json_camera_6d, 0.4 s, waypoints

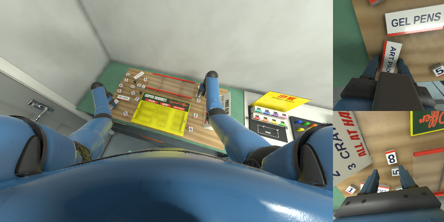R 301 -130 938, 0 44 90, -96 -26 13, 54. L -462 -59 945, 0 45 89, 84 49 -24, 54. Base. Camera 1667, 0 -44 -90
{"right": {"position": [0.301, -0.130, 0.938], "rotation": [-0.290, 0.858, -0.424, -0.957, -0.259, 0.130], "gripper": 0.054}, "left": {"position": [-0.462, -0.059, 0.945], "rotation": [0.543, -0.751, 0.375, 0.840, 0.485, -0.244], "gripper": 0.054}, "base": [0.000, 0.000, 0.000]}

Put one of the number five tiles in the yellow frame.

{"right": {"position": [0.301, -0.130, 0.937], "rotation": [-0.290, 0.858, -0.424, -0.957, -0.260, 0.129], "gripper": 0.054}, "left": {"position": [-0.462, -0.059, 0.944], "rotation": [0.543, -0.752, 0.373, 0.839, 0.486, -0.242], "gripper": 0.030}, "base": [0.000, 0.000, 0.000]}
